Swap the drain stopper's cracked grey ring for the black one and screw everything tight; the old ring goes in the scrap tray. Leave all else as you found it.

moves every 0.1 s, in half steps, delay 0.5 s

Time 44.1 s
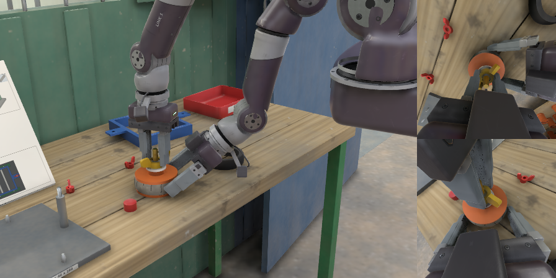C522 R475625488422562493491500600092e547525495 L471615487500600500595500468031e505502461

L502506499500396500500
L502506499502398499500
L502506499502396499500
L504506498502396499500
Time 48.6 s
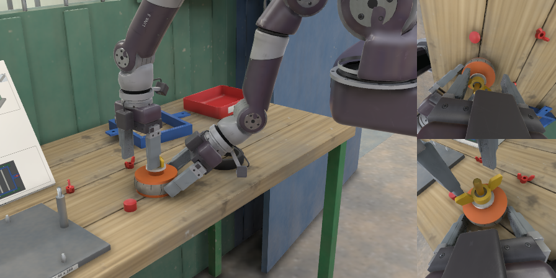C522 R475625488422562493491500600092e547525495 L466613486500600500425500566072e504503459

L484496544
L470498532
L460498517
L453498503
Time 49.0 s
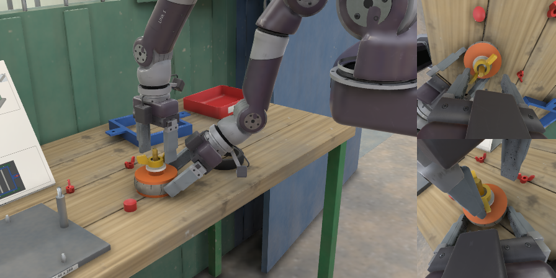C522 R475625488422562493491500600092e547525495 L472613496500600499425500566072e508504465

L451498486
L453498470
L463498459
L473498451
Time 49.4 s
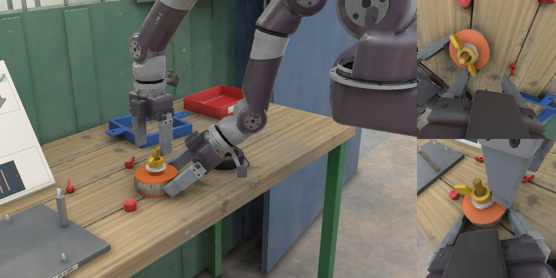C522 R475625488422562493491500600092e547525494 L466613503500600499425501566072e506510468

L489498448
L505498450
L519498457
L532498467
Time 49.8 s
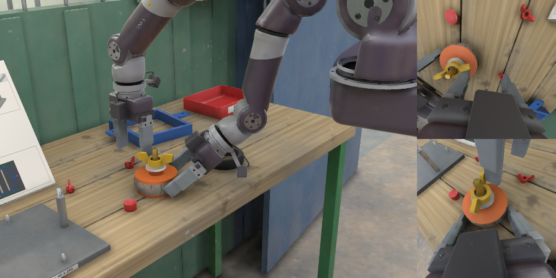C522 R475625488422562493491500600092e547525494 L456613497501600500425500566072e500514464

L542500482
L549500497
L551498513
L547498523
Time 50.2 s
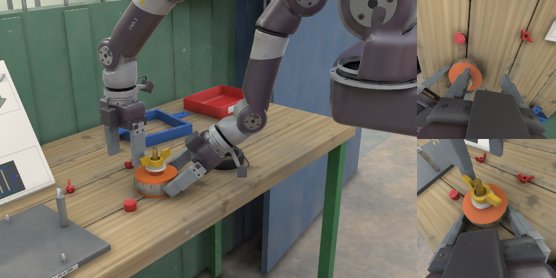C522 R475625488422562493491500600092e547525495 L455613488500600500425500566072e499510460

L530498520
hold
hold
hold
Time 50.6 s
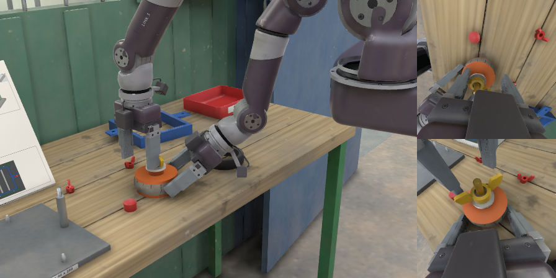C522 R475625488422562493491500600092e547525495 L465613485500600500425500566072e502504458

hold
L513498521
L521498543
L516498552
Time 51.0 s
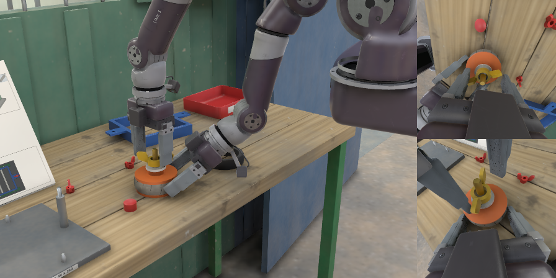C522 R475625488422562493491500600092e547525495 L469613488500600500425500566072e505502461

L502498551
L484498544
L470498532
L460498517
L453498503
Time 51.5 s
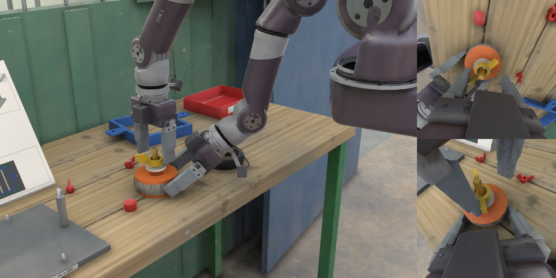C522 R475625488422562493491500600092e547525495 L472613494500600499425500566072e507504465

L451498486
L453498470
L463498459
L473498451
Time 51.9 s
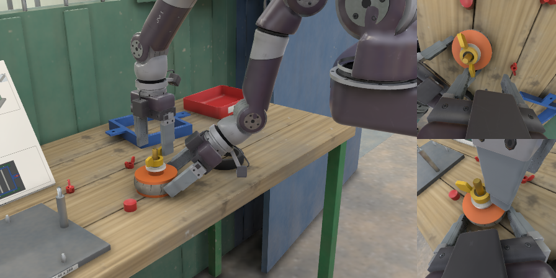C522 R475625488422562493491500600092e547525494 L467613503500600499425501566072e505510468

L488498446
L502498449
L519498457
L532498469
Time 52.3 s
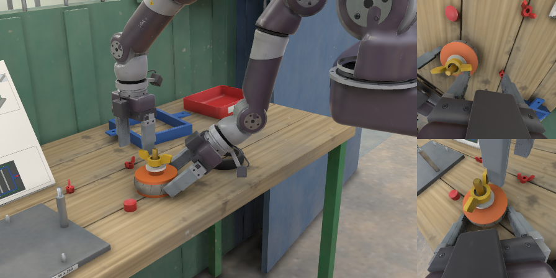C522 R475625488422562493491500600092e547525494 L457613499500600500425500566072e500513464

L543500484
L550500496
L551498513
L549498527
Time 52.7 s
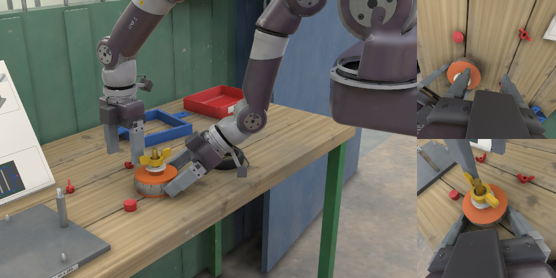C522 R475625488422562493491500600092e547525495 L455613489500600500425500566072e499510460

L541498541
L530498550
L516498552
L501498549
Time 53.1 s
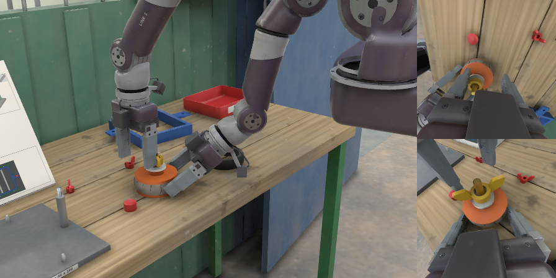C522 R475625488422562493491500600092e547525495 L463613485500600500425500566072e502503458

L482498540
L470496532
L460496517
L451498503
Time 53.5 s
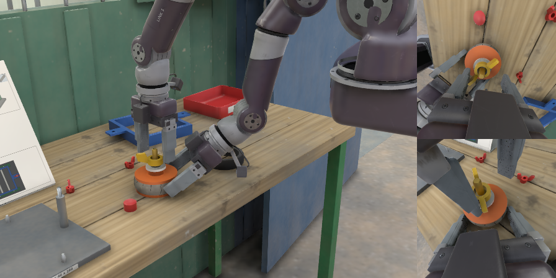C522 R475625488422562493491500600092e547525495 L472612494500600499425500566072e508503465

L451498486
L454498469
L463498459
L473498453
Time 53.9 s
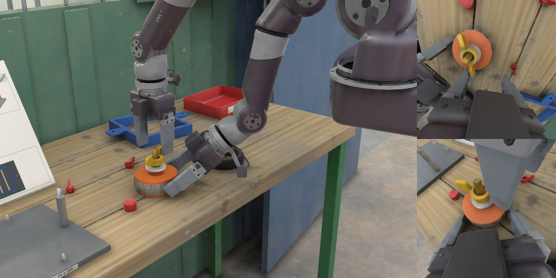C522 R475625488422562493491500600092e547525494 L467612503500600499425501566072e505509468

L487498449
L502500449
L519498457
L532498467
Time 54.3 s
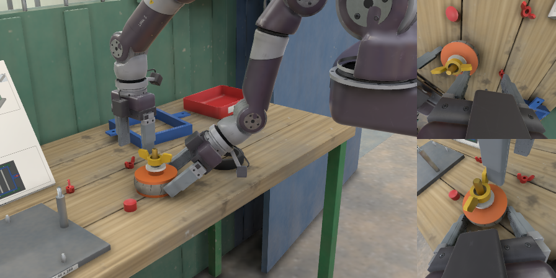C522 R475625488422562493491500600092e547525494 L457612499501600500425500566072e500513464

L542498482
L549498499
L550498516
L547500523500504500500
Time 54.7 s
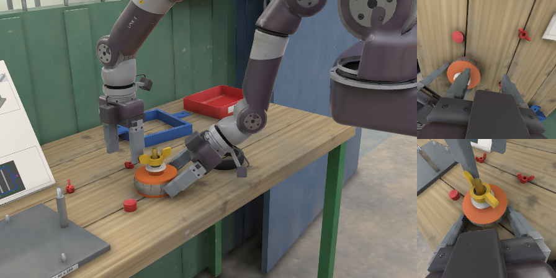C522 R475625488422562493491500600092e547525495 L455612488500600500425500566072e499508459

L530502515500516500500
L514504503499530498494
L508506494499538498500
L507504495500538500490
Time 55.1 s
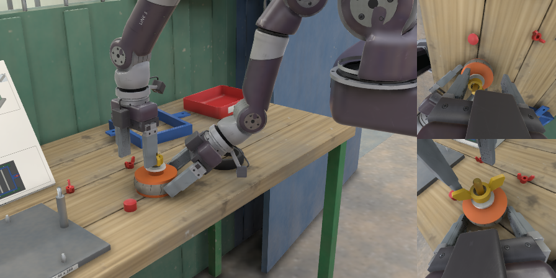C522 R475625488422562493491500600092e547525495 L464612485500600500425500566072e503502459

L505502496500538500500
L503500497500534500500
L502500499500520500500
hold
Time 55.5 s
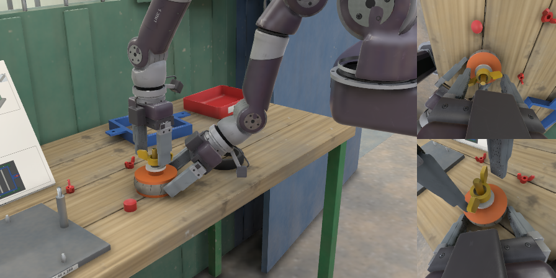C522 R475625488422562493491500600092e547525495 L470613488500600500436500577066e505501461

hold
L502498499500500500500
hold
L502498499500500500490
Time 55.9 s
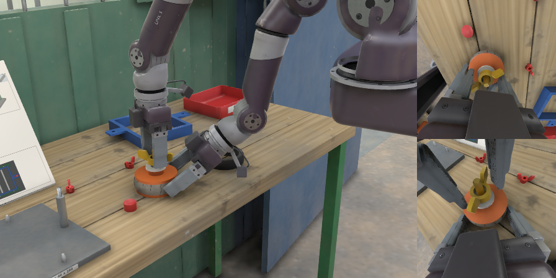C522 R475625488422562493491500600092e547525495 L471614487500600500459500591056e505501461

hold
L503500501500500500460
L503500501500500500460
L502500499500500500490
L502500499500500500490
L502500499500500500490
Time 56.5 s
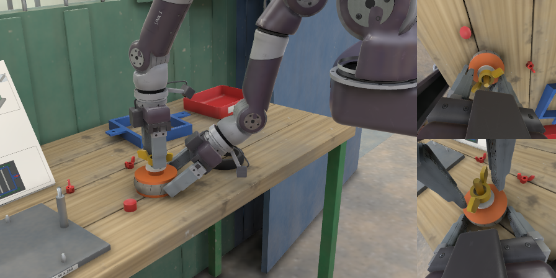C522 R475625488422562493491500600092e547525495 L471614487500600500460500592046e505501461

L502498499
L502496499
L502494499
L502492499
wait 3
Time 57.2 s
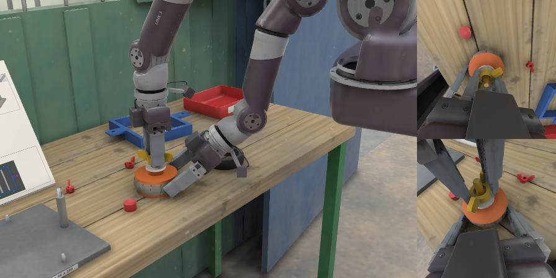C522 R475625488422562493491500600092e547525494 L471614487500600500460500592033e505501461

R504500500 L503488501
R504498500501500497510 L502476499e508488494
L497460499500496500500
R503496501 L492450497500490500500
L481450495500480500500
